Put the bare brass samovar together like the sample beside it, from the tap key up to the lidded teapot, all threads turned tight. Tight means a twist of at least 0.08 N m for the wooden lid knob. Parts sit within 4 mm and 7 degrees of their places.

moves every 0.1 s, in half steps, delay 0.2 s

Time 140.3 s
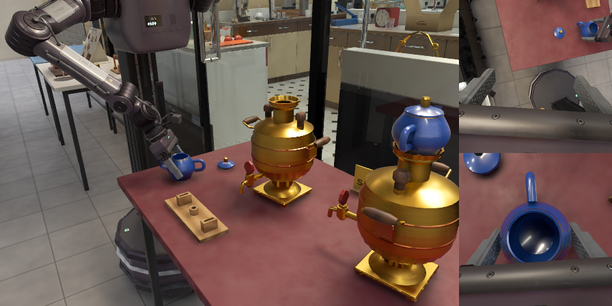C524 R458624512550587494490499401089e367514500 L522517594499590457404488476110e517472697

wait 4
R499484501
R500466500
R510436499500508500500
R520408500500516500500
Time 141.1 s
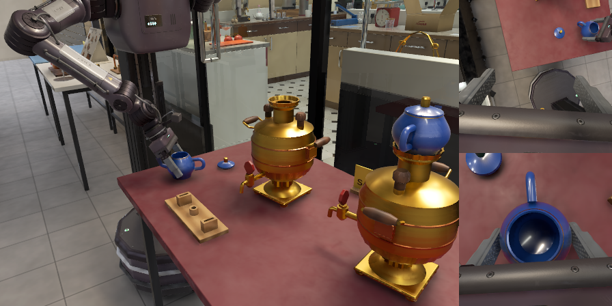C524 R458622512550587494490499401089e367514500 L522517593499590457404488476110e517472697

R534398498500522500500
R544402494500526500500
R551406490500526500500
R554410487500526500500e560464484
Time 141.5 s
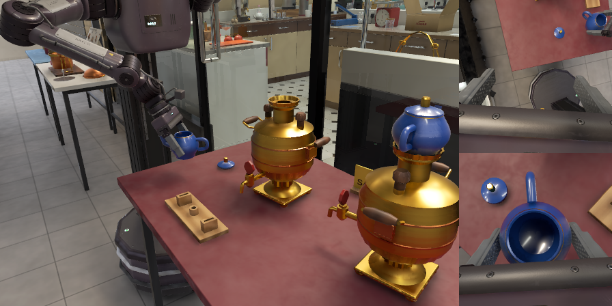C524 R463603512549587488477500403089e364508500 L522517594499590457404488476110e517472697

R557410484500528500500
R557412481500528500500
R558414477500528500500
R558416471499528499500
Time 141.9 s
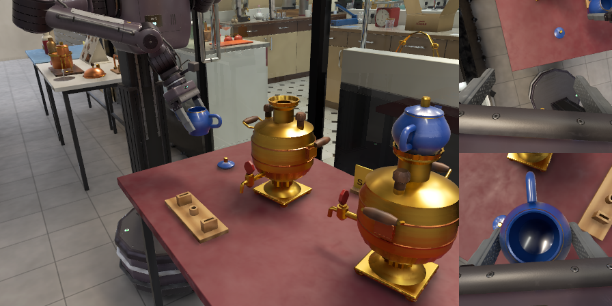C524 R476583508545587478457500410089e376500497 L522517593499590457404488475110e517472697

R561418469499526499500
R561422466500526500500
R563426461500528500500
R566430459500526500500e579450524
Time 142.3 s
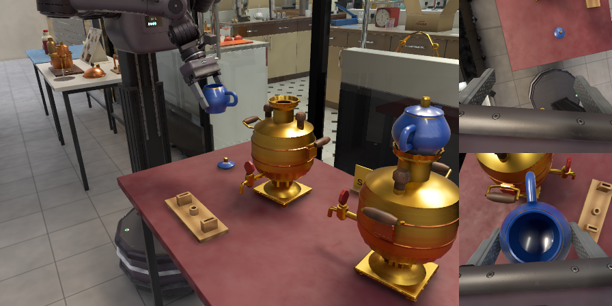C524 R490565501540587469439499421089e392493496 L522517594499590457404488476110e517472697

R569434459499520499500e577442531
R571438456499516499500e572458534
R576450455e573480535
R580462453e574490539
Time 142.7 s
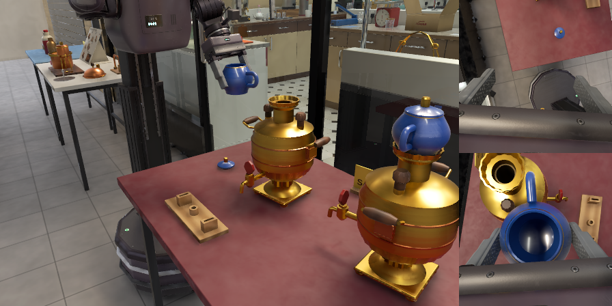C524 R506551492533587463426499433089e409482501 L522517594499590457404488475110e517472697

R584480458
R584500463
R565518476
R544528488
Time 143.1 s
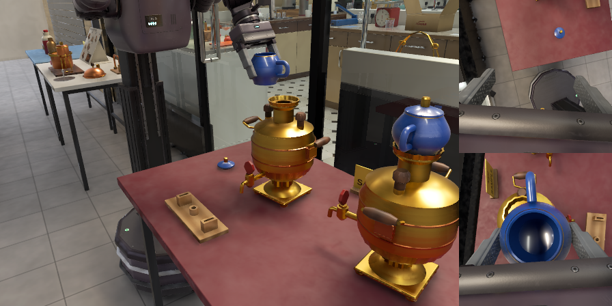C524 R524545482532587463424500434089e426479511 L522517594499590457404488475110e517472697

R521526496
R504516499
R496508499
hold
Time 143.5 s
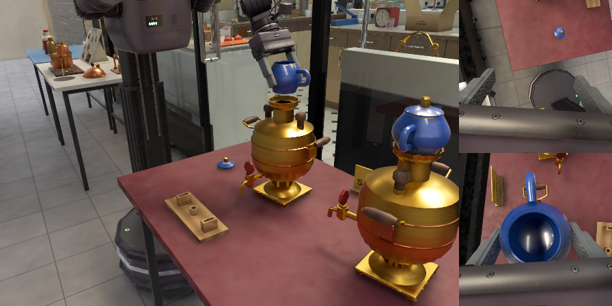C524 R534550480532587462425500434089e438484519 L523517594499590457404488476110e517472698

R496498501
hold
hold
hold
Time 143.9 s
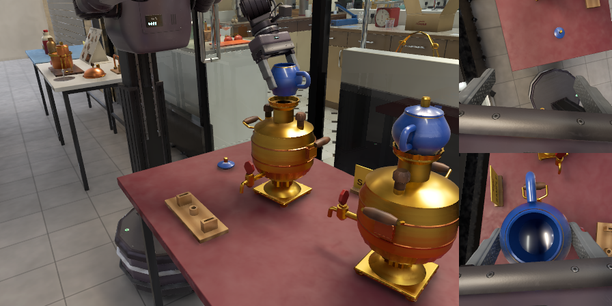C524 R534551479533587462425500434089e438485520 L522517594499590457404488476110e517472698

R493496501
R492496500
hold
hold
hold
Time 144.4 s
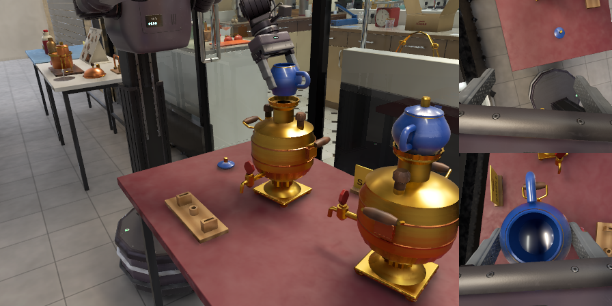C524 R534551479533587462425499434089e438485519 L522517594499590457404488476110e517472698

R496504501
R494510500500502500500
R494510500
R496510501
R496514501
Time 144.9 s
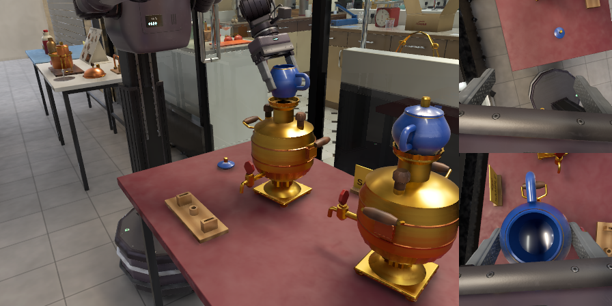C524 R533552479532587462424499435089e438485519 L522517594499590457404488476110e517472698

R494516503
R494512503
R494508500
R496504501
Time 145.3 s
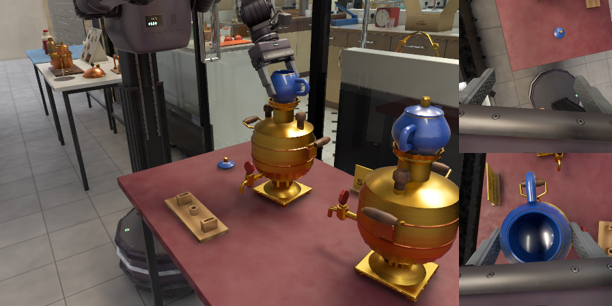C524 R533556479532587462424499435089e438487519 L522517594499590457404488476110e517472698

R496500501
hold
hold
R496498501500500500521
hold
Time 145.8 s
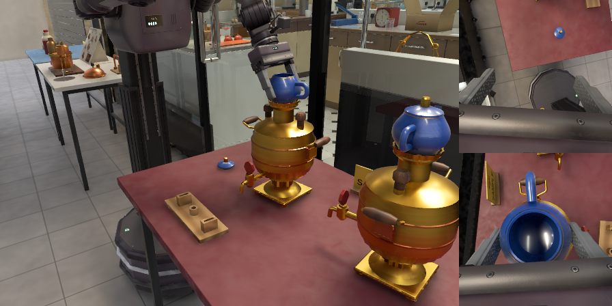C524 R533557479532587462424499435089e438488519 L522517594499590457404488476110e517472698

hold
hold
hold
hold
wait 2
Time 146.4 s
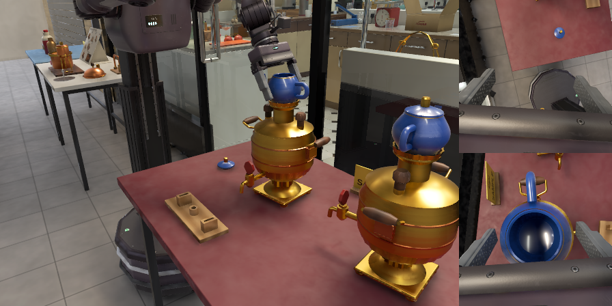C524 R533557479532587462424499435110e438488519 L522517594499590457404488476110e517472697

R490484507
R486468514
R480454519
R474448525
R467446538500496500500
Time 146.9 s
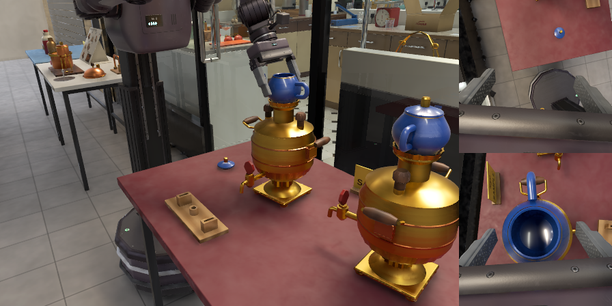C524 R532554481532587462424499435110e436486517 L522517594499590457404487476110e517472697

R457454550500490500500
R444478560500486500500
R431506564500482500460
R424530560500480500460
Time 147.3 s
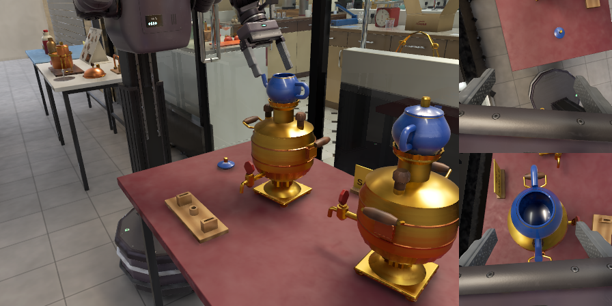C524 R526543489534586463427499432110e428479512 L522517594499590457404487476110e517472697

R427546554503480500460e436516465
R431560550503482500500
R437568547500482500500
R444576543500480500460
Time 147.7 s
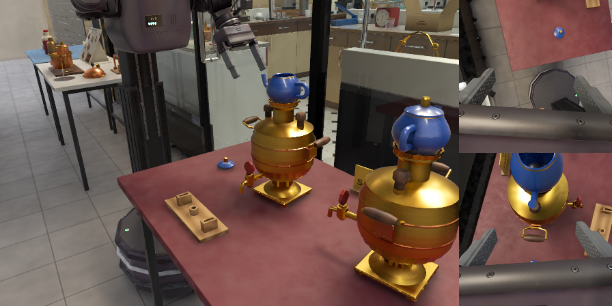C524 R510548502539586468437500422109e413481503 L522517594499590457404487476110e517472697

R450580540501480501460
R454584539501480501464
R458584537500480500500
R463588536500480500500
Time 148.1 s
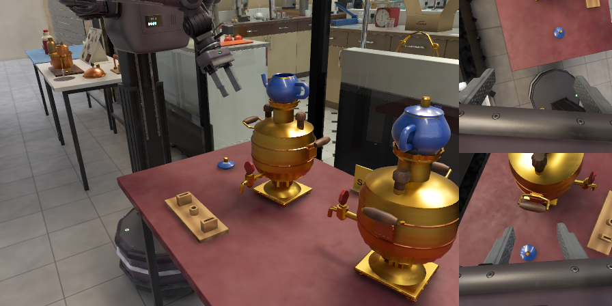C524 R498565512543587474449499414051e403489499 L522517594499590457404487476110e517472697

R468590536501482499500e482538498
R475592535501482499500e487542498
R478592532500480500500e492544500
R481594532500480500500
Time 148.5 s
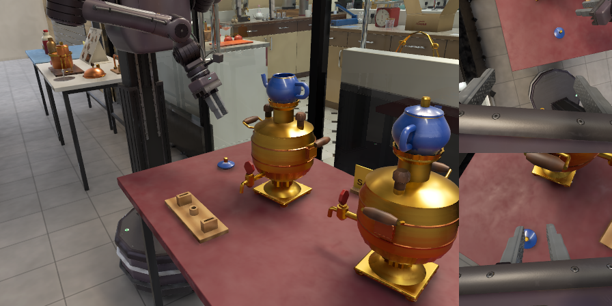C524 R490585520546587481462500407030e397498497 L522517594499590457404488476110e517472697

R485590531501482499500
R491574522501486499500
R497552514500492500500
R500530508
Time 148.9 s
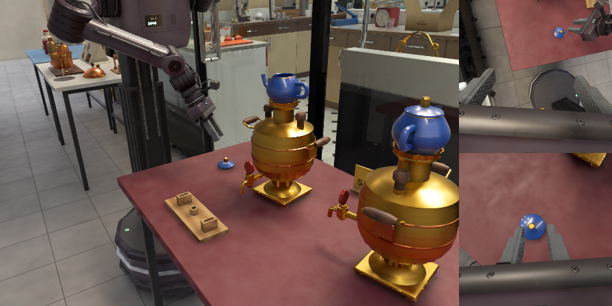C524 R487606527549587488476500403030e397508498 L522517594499590457404488476110e517472697

R500514506
R499506501
hold
hold
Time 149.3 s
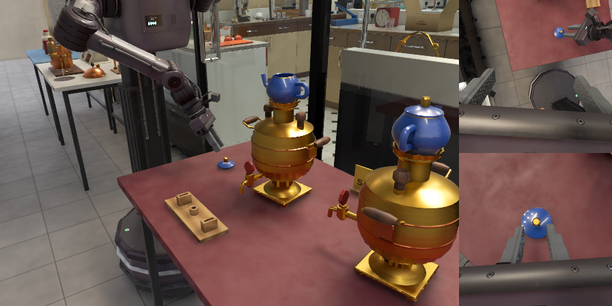C524 R487614529549587490480500402030e399513499 L522517594499590457404488476110e517472697

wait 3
R500498500
hold
R500498500
hold
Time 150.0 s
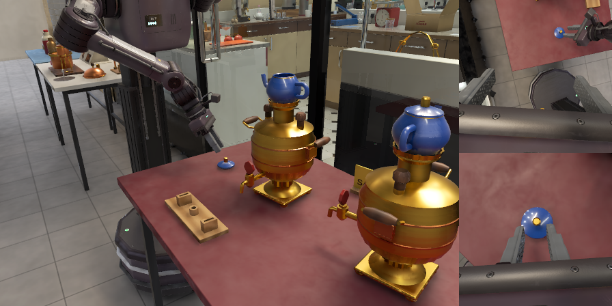C524 R487614529549587490480500402030e399513499 L522517594499590457404488476110e517472697

hold
R499510499
R501520496499500499500
R507526496
R513528496
